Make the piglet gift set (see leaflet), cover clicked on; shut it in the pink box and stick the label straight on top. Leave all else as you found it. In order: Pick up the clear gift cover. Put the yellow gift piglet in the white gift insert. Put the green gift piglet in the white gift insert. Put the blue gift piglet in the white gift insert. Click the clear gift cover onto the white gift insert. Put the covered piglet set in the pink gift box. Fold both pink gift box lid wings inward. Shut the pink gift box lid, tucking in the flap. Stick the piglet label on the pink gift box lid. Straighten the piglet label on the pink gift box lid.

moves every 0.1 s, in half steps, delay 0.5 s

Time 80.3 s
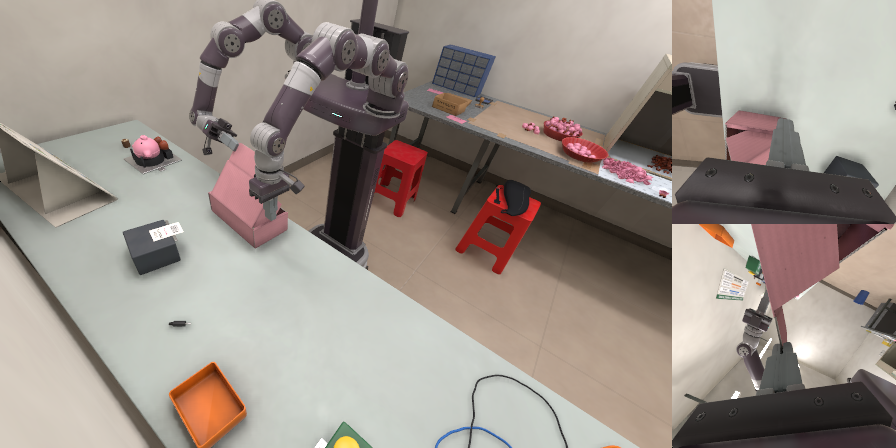C541 R435632478570508429553560560002e420566537 L468647417500600499433499426000e502545460

R516524517473500524500 L437512562
R514522514473500524500 L457530543
R513522512473502524500 L477546522
R512520508474502526500 L493552509
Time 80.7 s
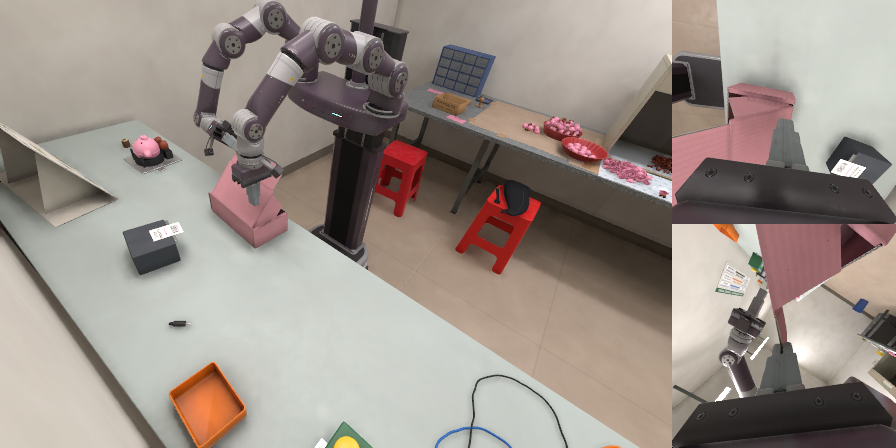C541 R437634480569507428548570553002e421568538 L455647430500600499433499426000e496545466

R509516507474500526500 L501546502
R507514506472500526500 L504526500
R506514504471502525500
R503512503471502525500 L503500501
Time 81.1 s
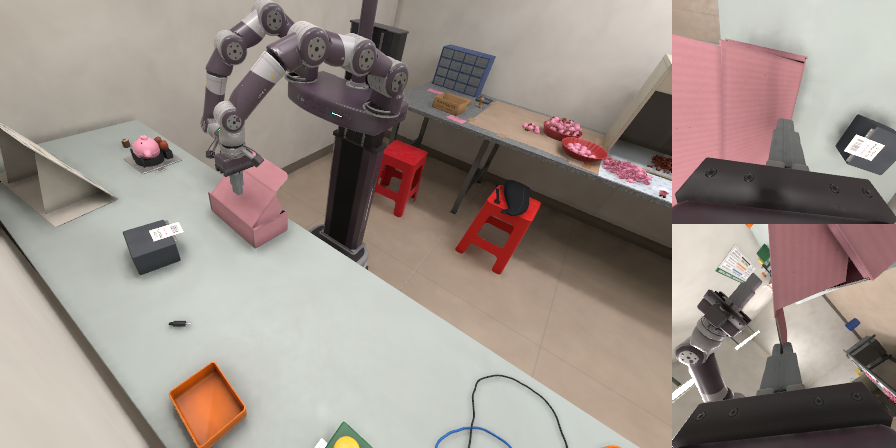C541 R440640484568505427534586538002e421573540 L441650443500600499433500426000e488550474

R503512501472502526500
R503512501472502526500
R502514499472502526500 L504500500
R502514499472502526500
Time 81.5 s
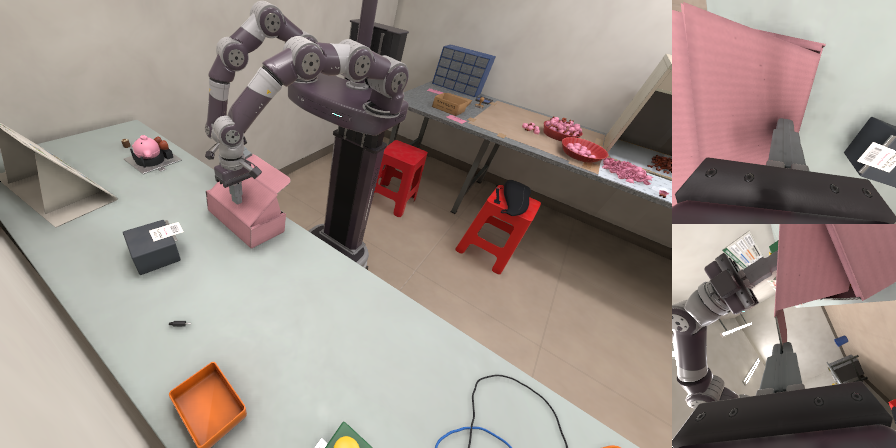C541 R441645486568502426515597517002e422580541 L440659444500600499433500426000e486557473

R499512498473502524500
R499512496473502524500
R499514496472502526500
R499514496472504526500
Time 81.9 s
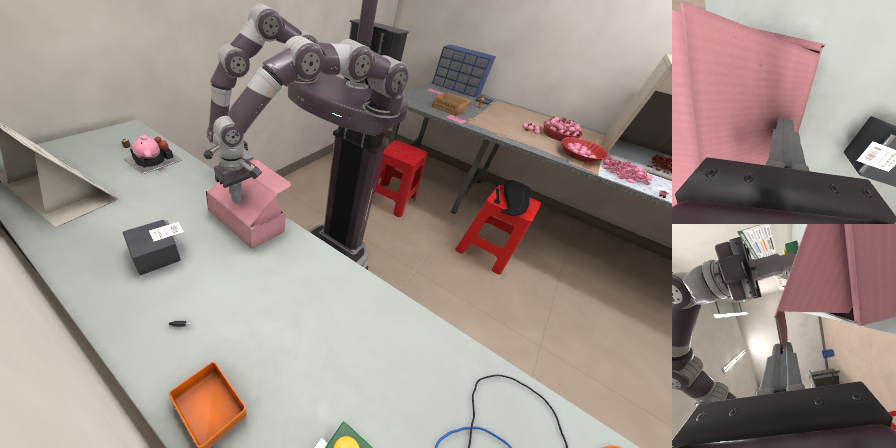C541 R442648486568500426496600496002e423585542 L440659444500600499433499426000e486557473

R498512494473504524500
R495510493473502524500
R495510493471502525500
R495510493471504525500
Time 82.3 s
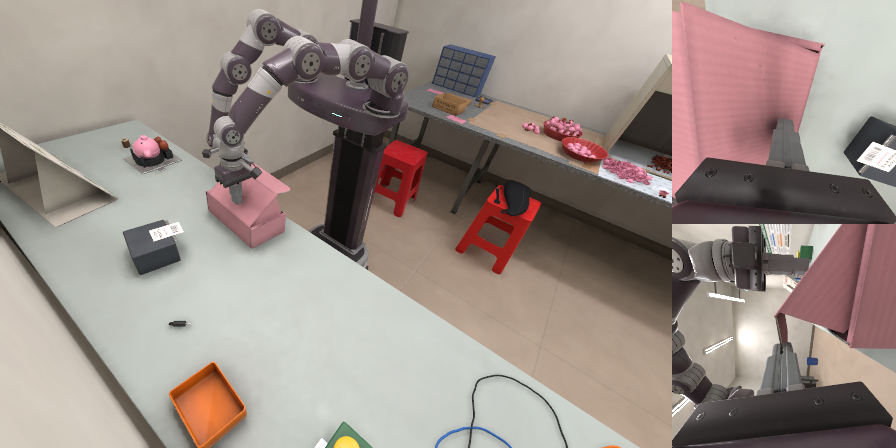C541 R441651486568497427481596479002e424589542 L440659444500600499433499426000e486557473

R495510493471504525500
R494508491472502522500
R494508491472502522500
R495506493477504518500
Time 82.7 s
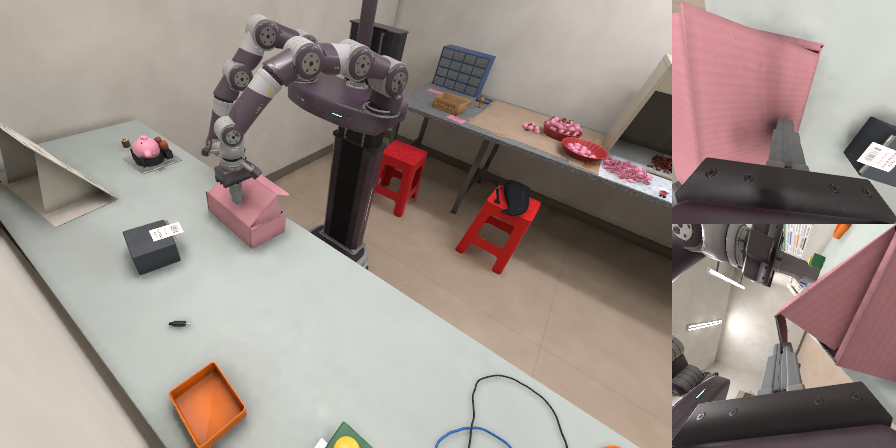C541 R440654484569496428463584460002e425595542 L440659444500600499433499426000e486557473

R499502496483504511500
R501500497
hold
R502498499497502499500
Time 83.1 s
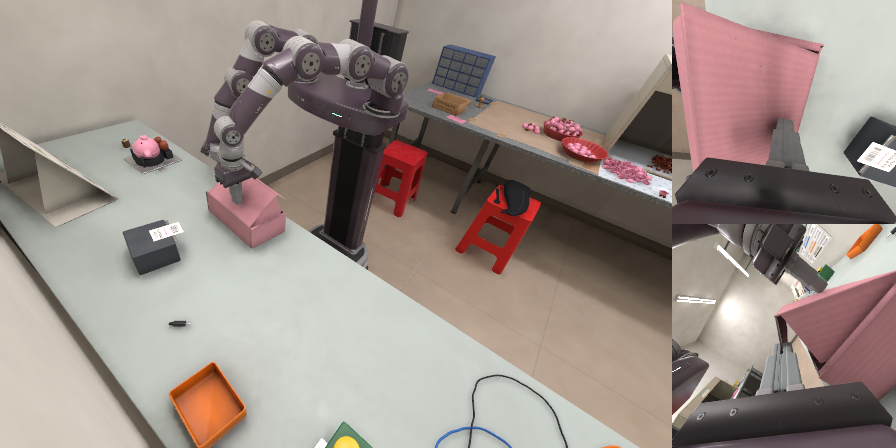C541 R438657482571493430448563442002e426602542 L440659444500600499433499426000e486557473

hold
R503494503497500499528
R503482518
R497474536496502500517
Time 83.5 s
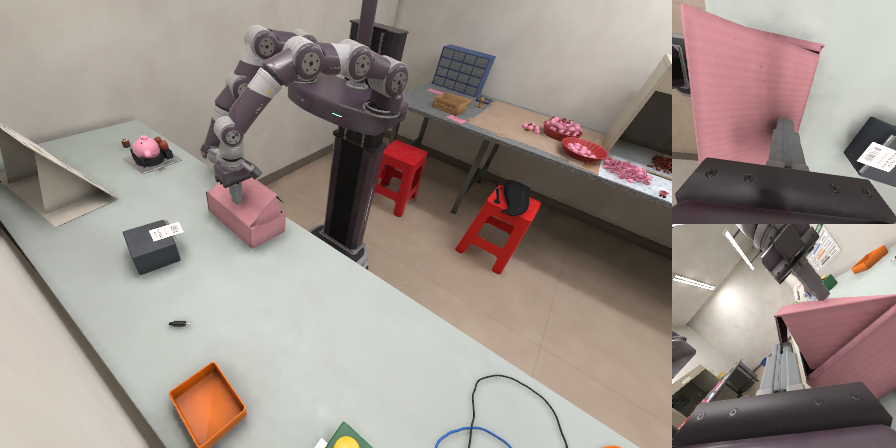C541 R438658482571493430443554437002e426604542 L440659444500600499433499426000e486557473

R479478543492500507500
R463488541490498517500 L503494501
R461498522486496525500 L503474501
R468506502484496530500 L503448501
R475510493483496533500 L503424501
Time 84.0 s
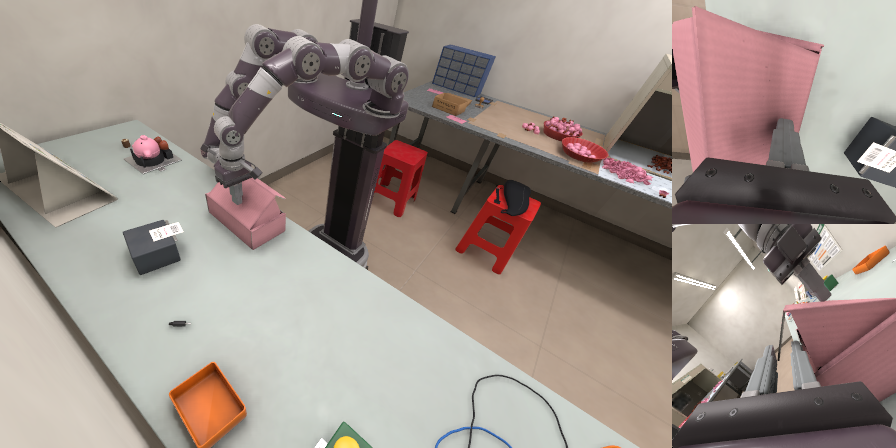C541 R438657483571492430443553437030e426602543 L440660444500600499433499426000e486557473

R477512490483498533500e490506496 L502410510500500500540
R475510491483498533500 L495418536502500499540
R475510491484498530500 L489438565502500499540
R478508494487498527500 L484462584500500500540
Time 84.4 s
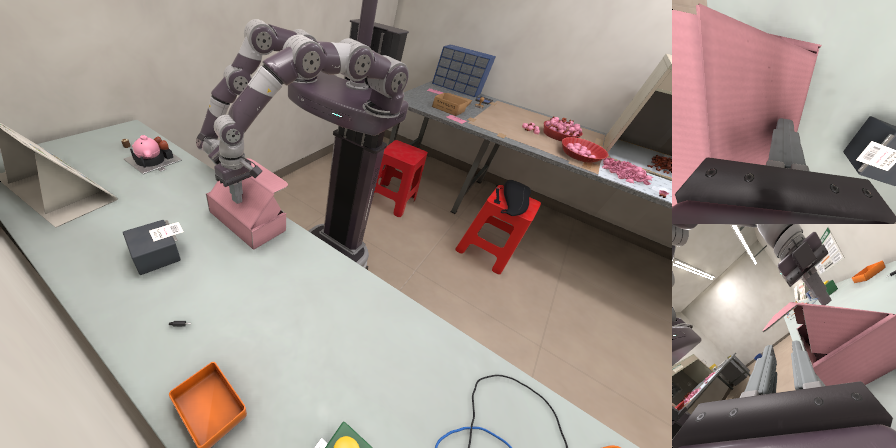C541 R431655491572495431438542433024e423600548 L440657444500600499433499426000e486556474

R485506495489498522500 L483482591500500500540
R492502497e486494493 L486490579502500499526e492490527
R501500497500500504500 L491494558e490492530
L496496532
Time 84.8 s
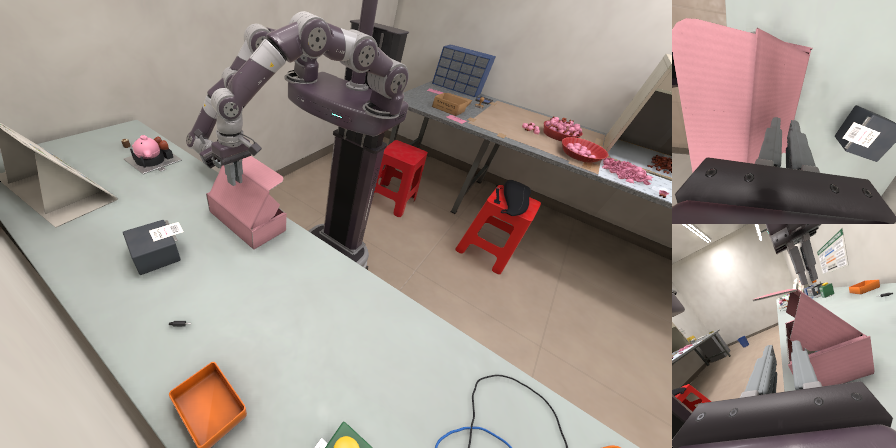C541 R424657488574504433433516428024e421602547 L439640447499600499433499426028e489543477

hold
hold
hold
hold
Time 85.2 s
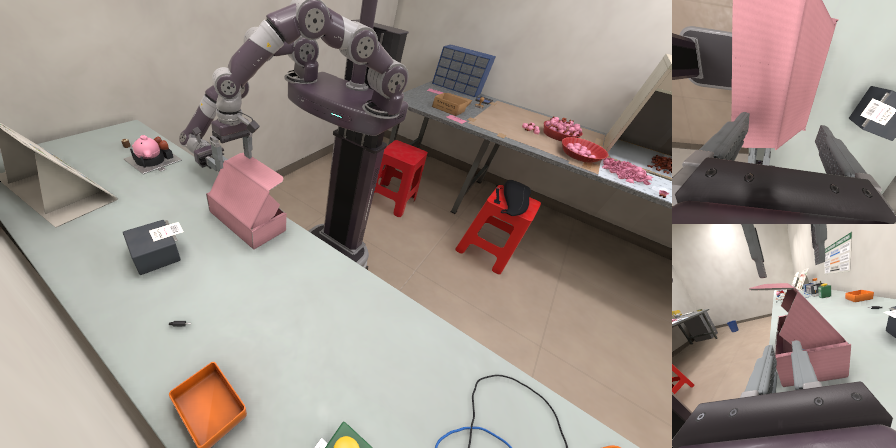C541 R420659487574509433433500426024e419603546 L435635465499600499433499426094e487536488

hold
R503498501
L504498500
hold
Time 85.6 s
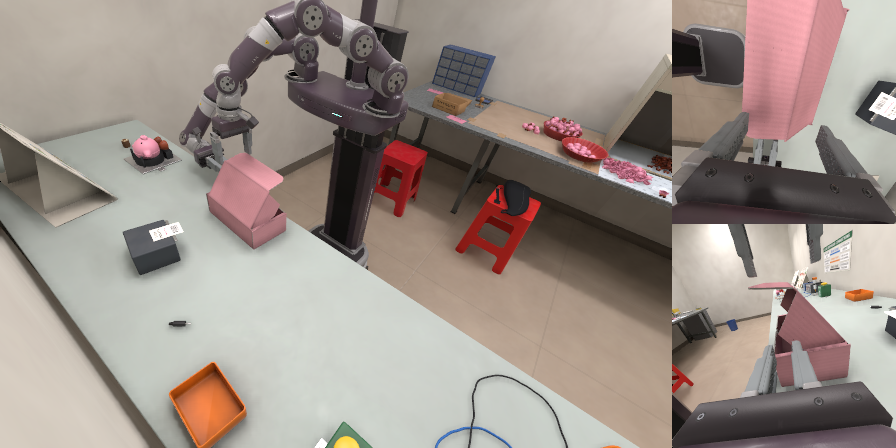C541 R420659487574510433433500426024e419602546 L434635469499600500433499426094e487535490

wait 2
R516502481 L500512496
R528508463 L497522493500498500500
R532510457500498500500 L498516494
R529512460 L501504497
R521518477
R510522492
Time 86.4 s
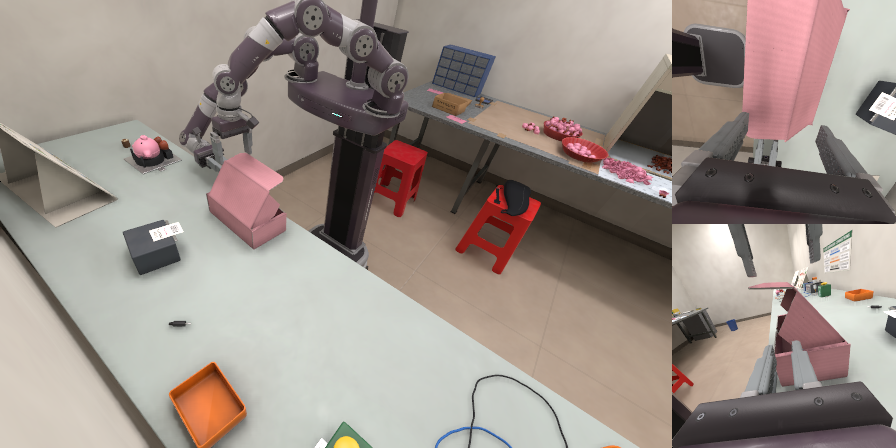C541 R421660486574510433433500426024e419602545 L434636469500600500433500426094e486536489

R504514499
hold
hold
hold
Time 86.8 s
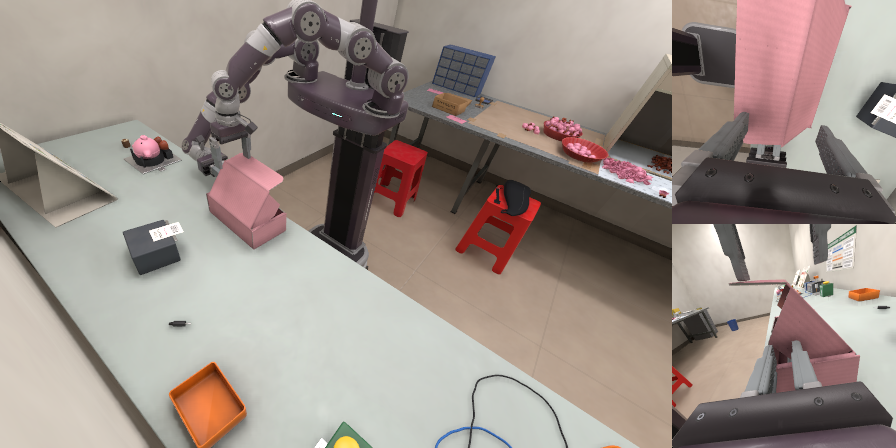C541 R427663478575510435434500425024e423606540 L433638468500600500434500425094e485538489

hold
hold
hold
hold
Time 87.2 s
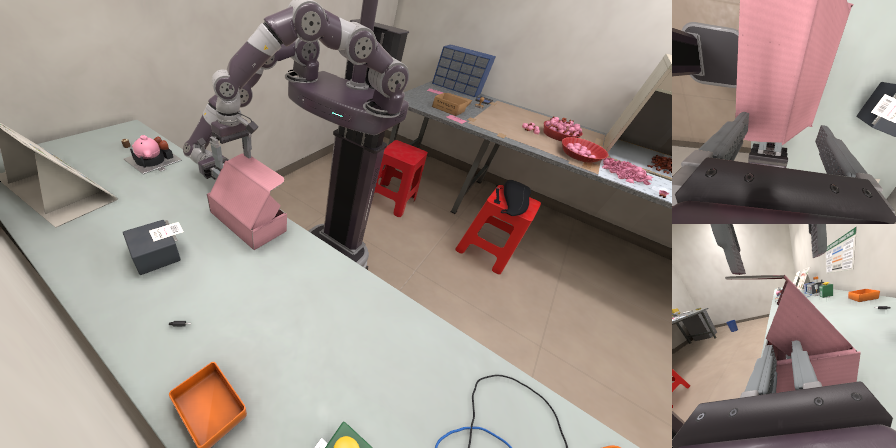C541 R427664477575509434434499425024e423609541 L433638468500600500434500425094e485538489

hold
L506516504
L510532509
L514542514
L514544514
L513544512
L509544507
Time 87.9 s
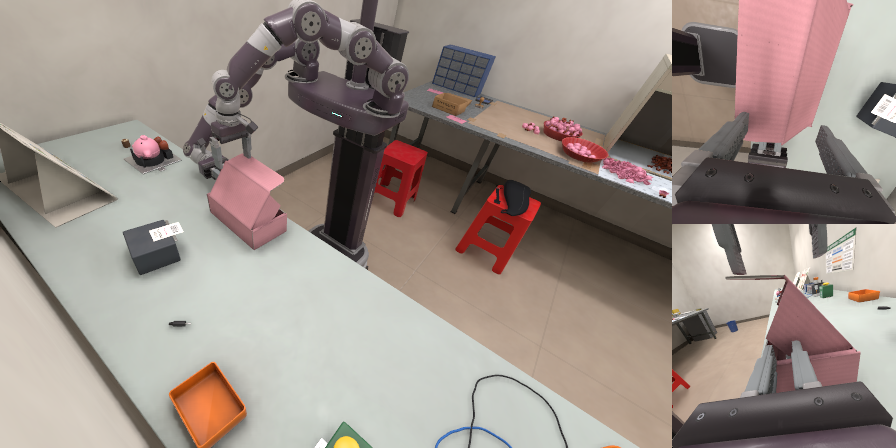C541 R427664477575508434434499425024e423609541 L433638468499600500434499425094e485538489

L502542499
L493538488498500501472
L482522477
L478508472495500504480
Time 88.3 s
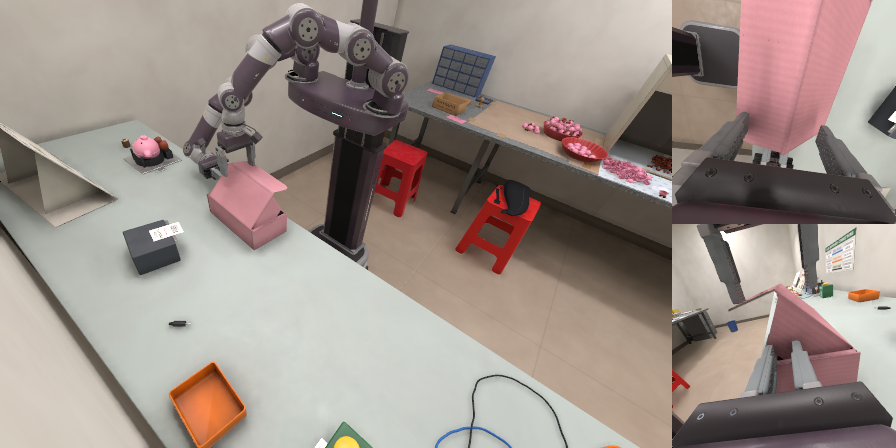C541 R427664477575508434434499425024e423609541 L436648471500600500434500425094e484542489

L486510482489500511500
L496512491483500516500
L504518500480500519500
L506522504481500518500
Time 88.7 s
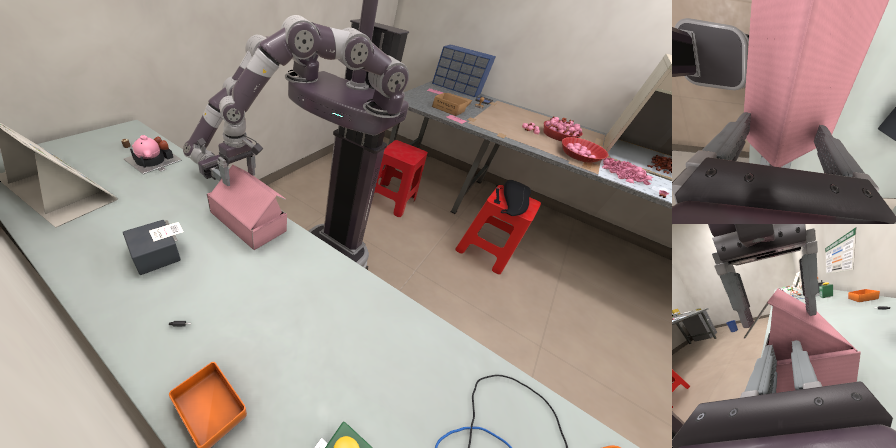C541 R427664477575509434434499425024e423609541 L435656470500600500434500425075e481549488

L507522508487500512500
L507522508492500507500
L505518507
hold
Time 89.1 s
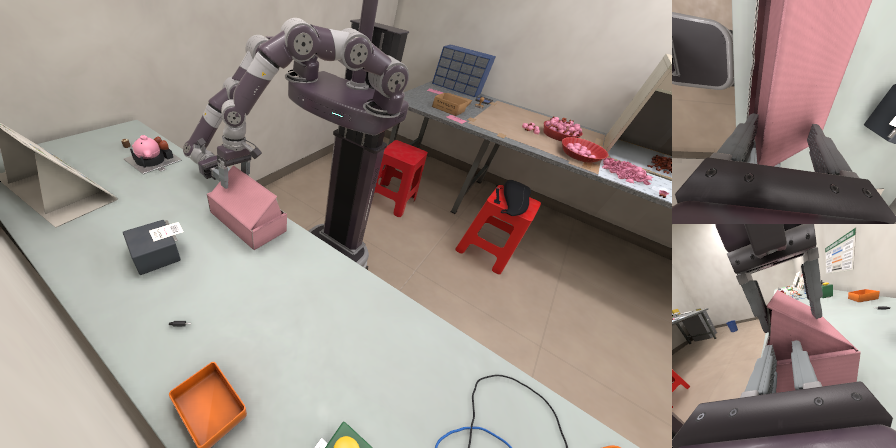C541 R427664477575508434434499425024e423609541 L433659467492599491434488426070e481550488

hold
R498494505
R490482513 L503506501502502499504
R471476529 L509508507506500493500
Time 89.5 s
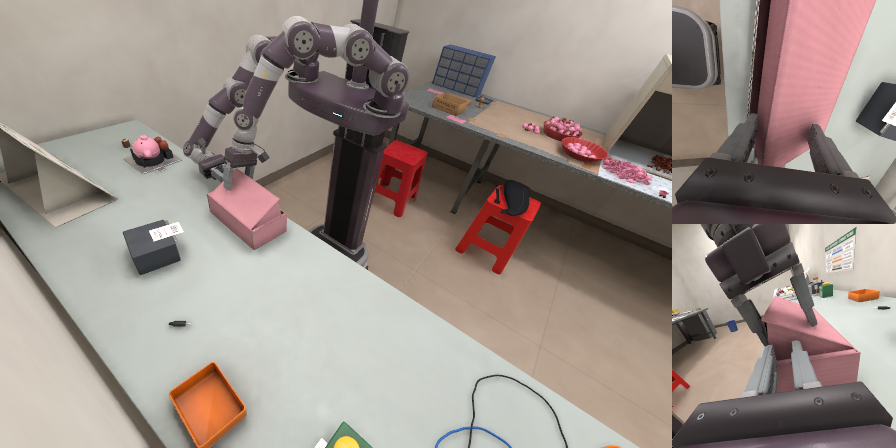C541 R427664477575509434434499425024e423609540 L434663469483597481436475427070e481550492

R457476543 L516508513511500489516
R459480542 L519512516514500486500
R468484532 L519514516516500485500
R483490517 L516520513514500488500
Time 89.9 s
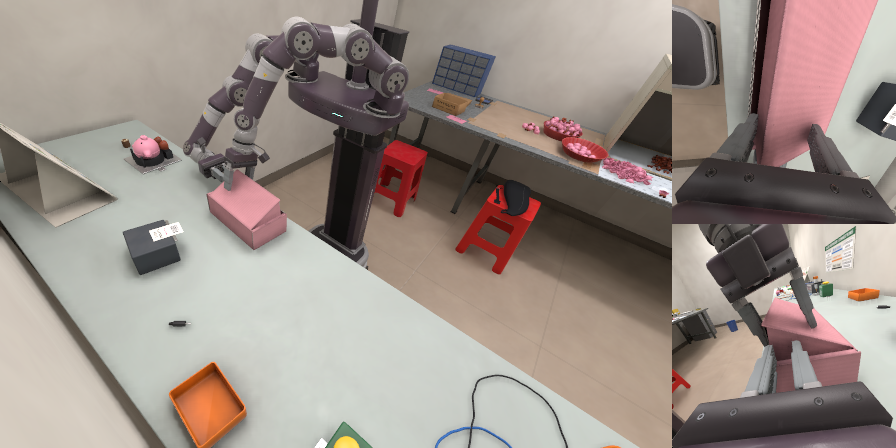C541 R426663478575509434434500425024e423608541 L434663469483597481436475427070e481550492

L513524510511500491500
L509522505
L508520503
L507514501
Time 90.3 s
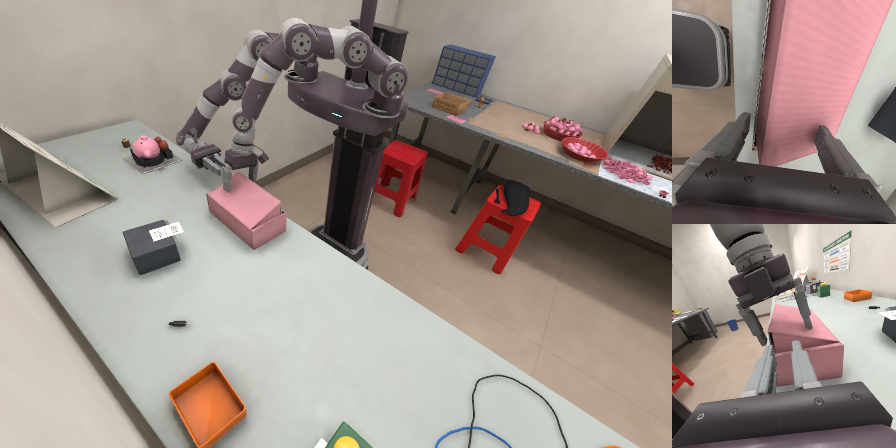C541 R417659486574510434434500425024e418604545 L435665471490599488435484426090e480551491

hold
hold
hold
hold
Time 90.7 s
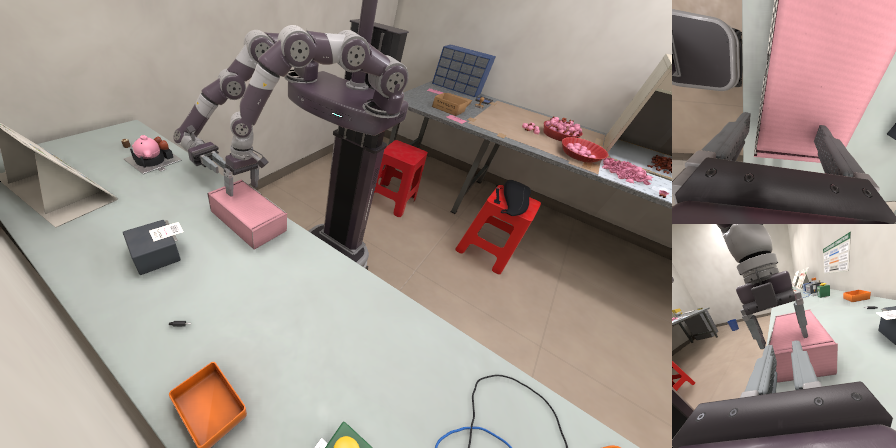C541 R416658487574510434434500425024e417604547 L437669472494600494434491425090e479555490

hold
R501498497
hold
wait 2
R503496492501508493511 L508488503
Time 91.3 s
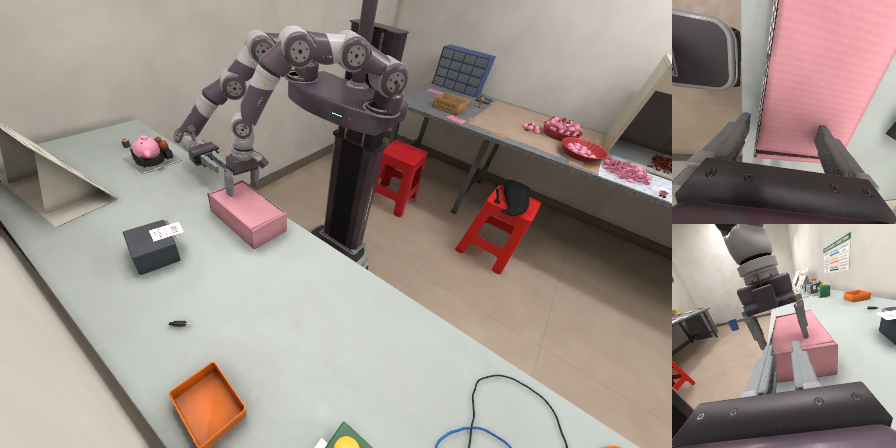C541 R416658487575510434434500425024e417605547 L437669472493599493434490425090e479555490

R501494487502516488500 L510464498505500496460
R501490482502522484500 L517440478503500497460
R501488480504526479500 L533434459503500497460
R502486478504528479500 L543442440503500497460
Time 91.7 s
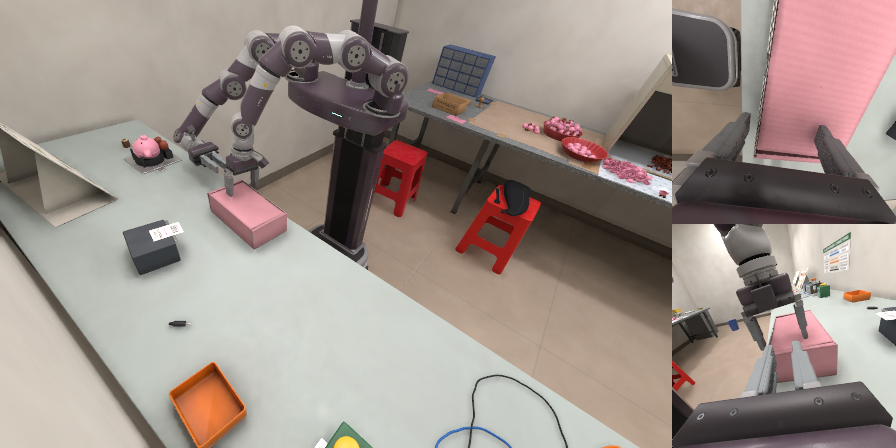C541 R416658487575510434434500425024e417605546 L437669472493599493434490425090e479555490

R500488474504530479500 L548452427503500497460
R498490475506530478500 L548458422501500497482
R497490475507528480500 L549458424501500497500
R497490475508528482500 L549456424503500497500
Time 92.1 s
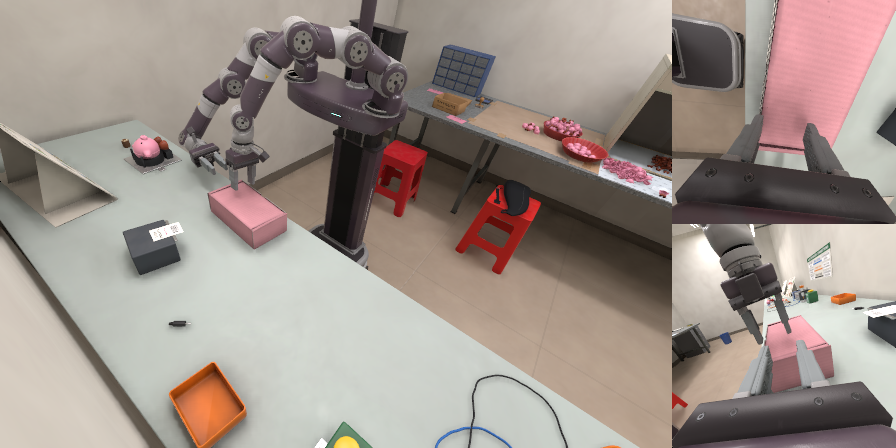C541 R415657484566504425425509434035e418603547 L439660469495600494434492425048e482549489

R498490475508530482500 L551456423
R500490472510532481500 L550456422501500497500
R500490472510532483500 L551458423501500497500
R497490471509532485500 L549458424501500497500
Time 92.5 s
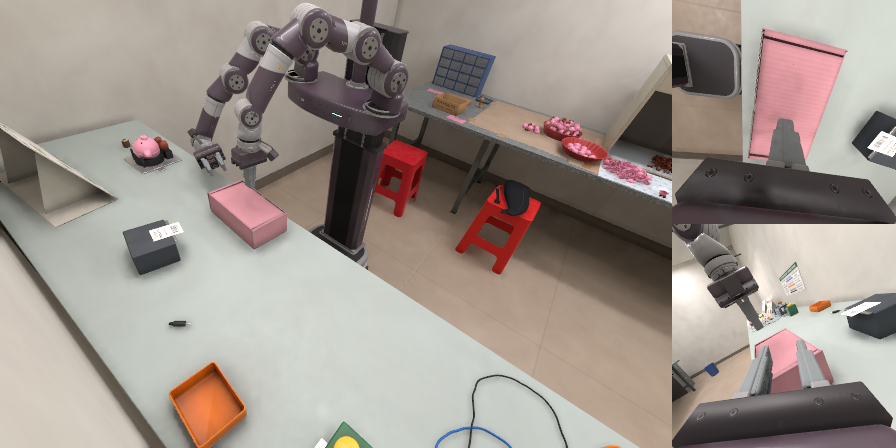C541 R415654477546498411415527455035e420597546 L450649452496600496434495425000e492538478

R498490468510532487500 L547458425501500497500
R497490467511532489500 L542464433501500497500
R497488467510532487500 L534470445501500497500
R497488467510532487500 L520482470
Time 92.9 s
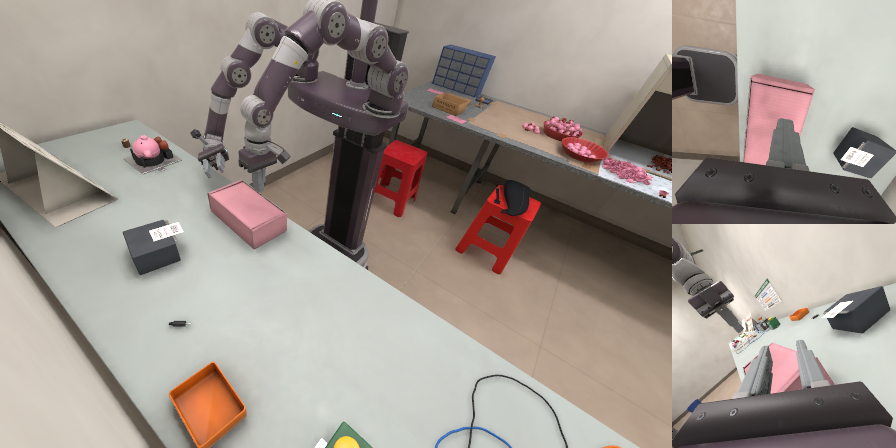C541 R414653472526499404412540476035e423592544 L460641437497600498434497425000e498535471

R497490467511532485500
R499492470513530484500
R500492472515528483500
R499492470516528481500
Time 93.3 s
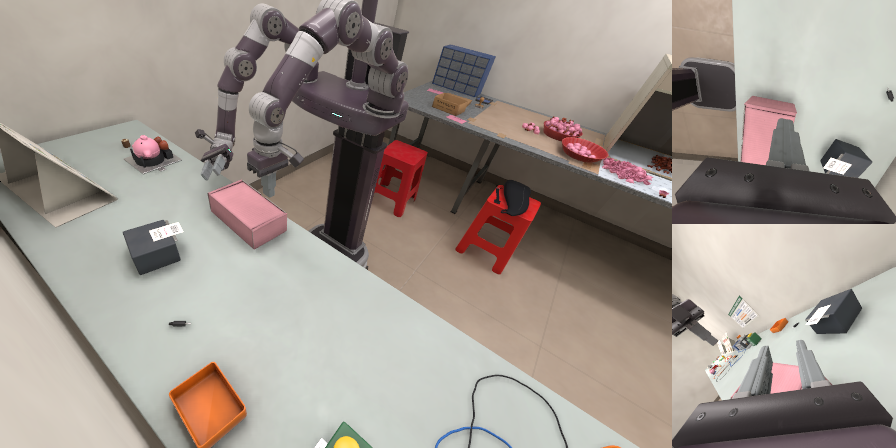C541 R413651465502505400413550501035e428584538 L469633421499600500433499425000e506533464

R499492470516528481500
R500492472516528481500
R498492475516526481500
R498492473514528481500
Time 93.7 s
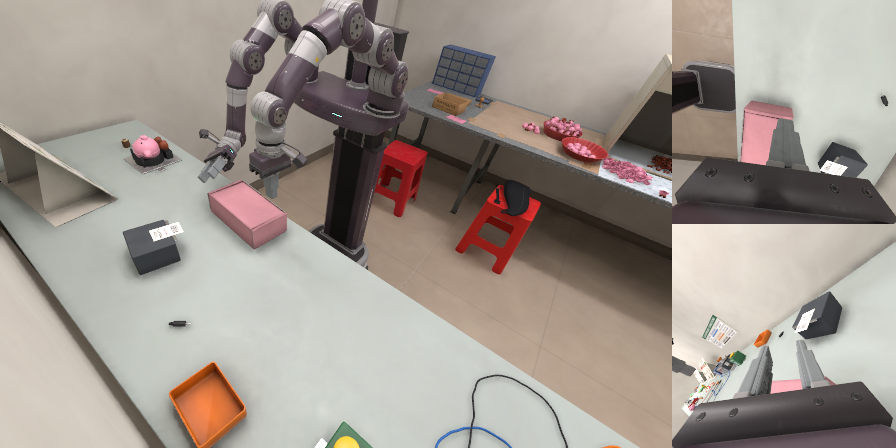C541 R413649458480516403423558525035e436576530 L471631419499600500433500425000e508533463

R500490472510530483500
R500488472506532483500
R500488474503532481500
R500488474500532483500
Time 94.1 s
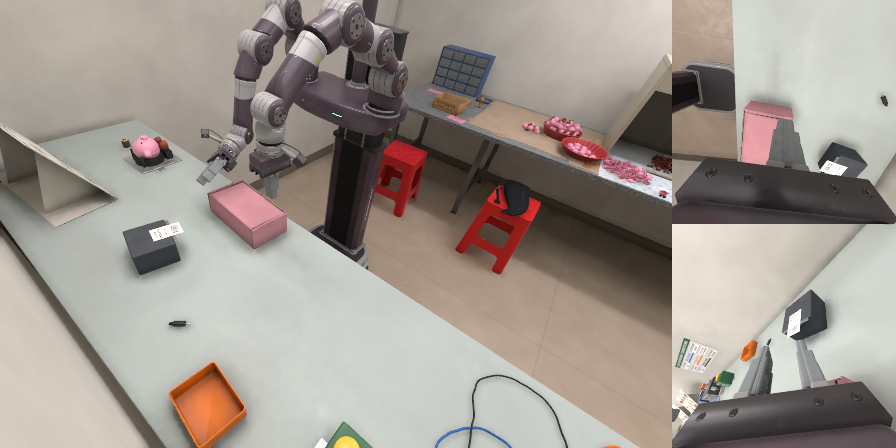C541 R412648450463533413442565549035e447565523 L471631419499600500433499425000e508533463

R500490474497532482500
R501490476494532481500
R500488478491530482500
R500488478488530481500
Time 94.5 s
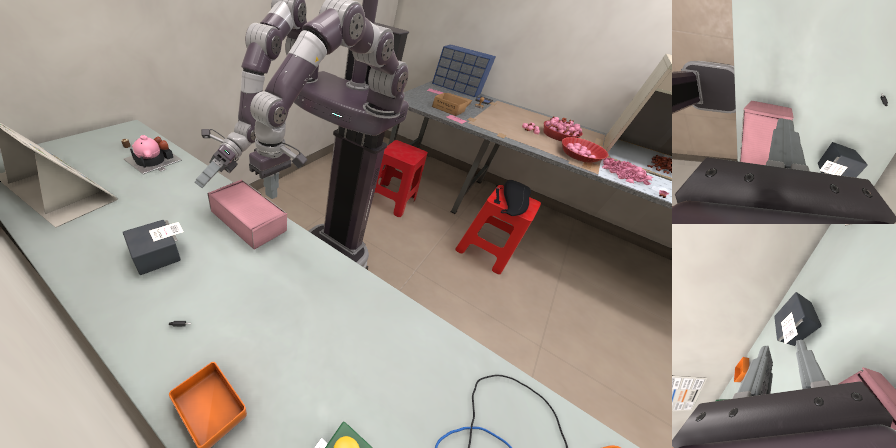C541 R412646445451542424462568562035e452560518 L471631419499600500433499425000e508533463

R501492480488528481500
R501490482487526479500
R503490481487526477500
R501492482485526478500
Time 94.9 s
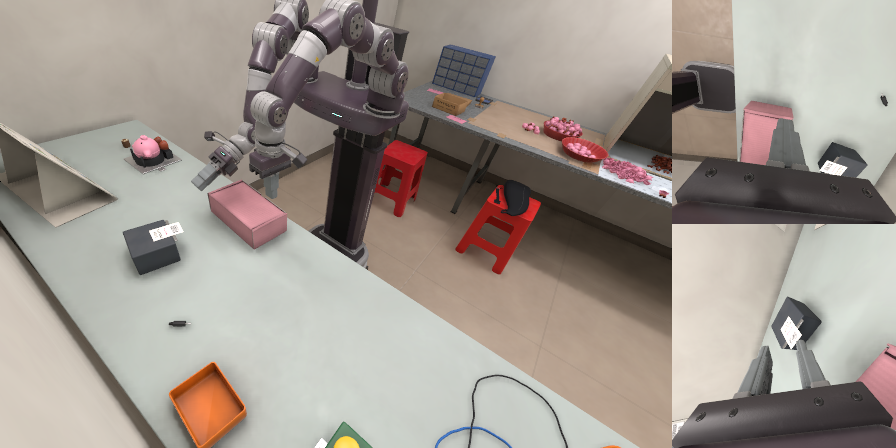C541 R413644439441548435488574566035e458559513 L471631419499600500433499425000e508533463

R501492482485524478500
R504492483485524478500
R504492483485522480500
R502494488487518484500
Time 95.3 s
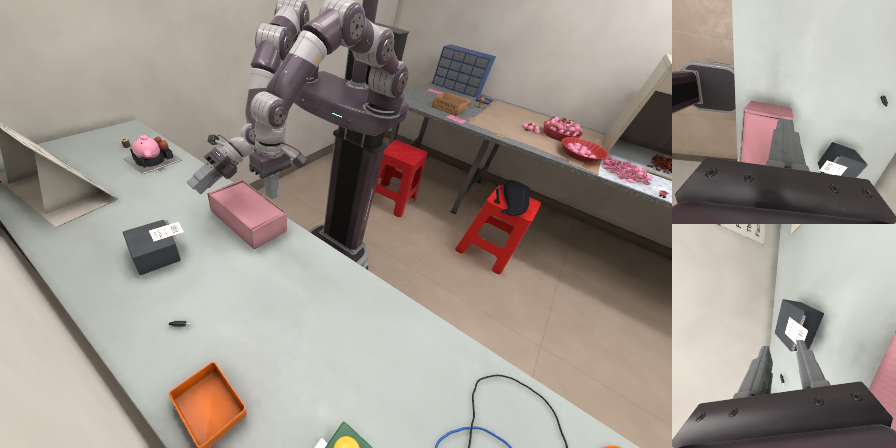C541 R413642434436552443514580559035e461558509 L471631419499600500433499425000e508533463

R501494493490514487500
R500494496
hold
hold
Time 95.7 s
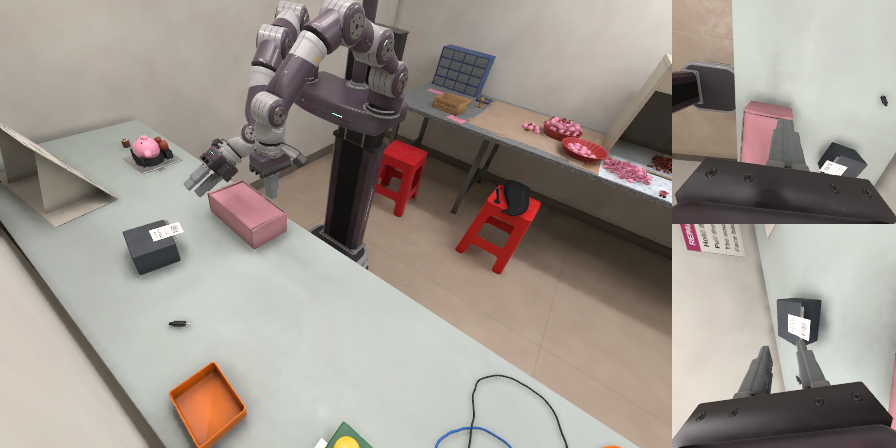C541 R414641429436557449537581545035e462558506 L471631419499600500433499425000e508533463

R501498504499500498500
hold
hold
hold
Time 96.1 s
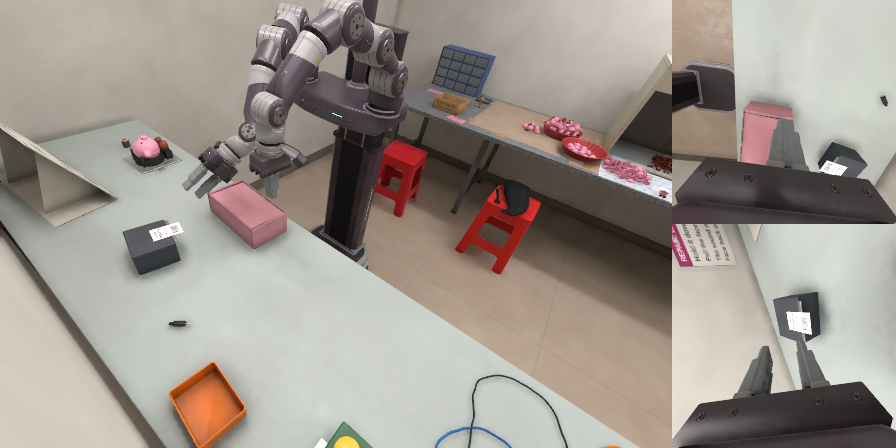C541 R414640427436560451547580537035e462558504 L471631419499600500433499425000e508533463

hold
R500498504 L500498504
R499498507
L500498504
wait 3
